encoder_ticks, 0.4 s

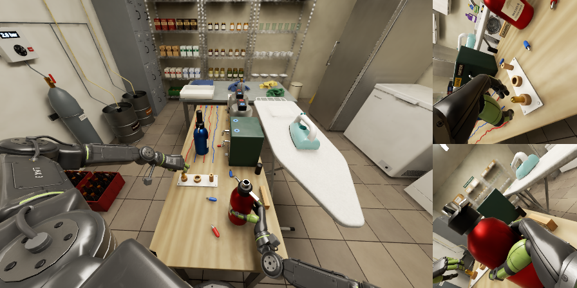R joints 51 19 -113 91 119 55 30, 424 112 113, 22 97 -9, 98 -22 0, 89, tips 16 -11 123, 21 94 126, 4 93 126, -12 93 122, -27 92 108. L joints 82 86 -118 95 133 -16 -97, 434 464 100, 37 23 -90, -54 84 -1, 33, tips 15 -23 124, 23 -71 126, 6 -71 125, -10 -40 66, -22 -39 60. Torso joints 452. Base. Head 30 39. Camera 96 46 692, 67 39 -63, 50 -87 0
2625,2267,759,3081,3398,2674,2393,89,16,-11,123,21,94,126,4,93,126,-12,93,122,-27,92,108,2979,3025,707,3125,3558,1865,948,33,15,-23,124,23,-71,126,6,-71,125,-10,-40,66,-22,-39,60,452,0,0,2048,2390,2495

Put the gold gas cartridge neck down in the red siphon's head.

2625,2267,759,3081,3398,2673,2395,75,13,7,124,21,83,128,5,79,125,-12,88,123,-27,89,109,2978,3013,706,3119,3557,1869,954,33,15,-23,125,23,-71,126,6,-71,125,-10,-40,66,-21,-38,60,452,0,0,2048,2390,2496
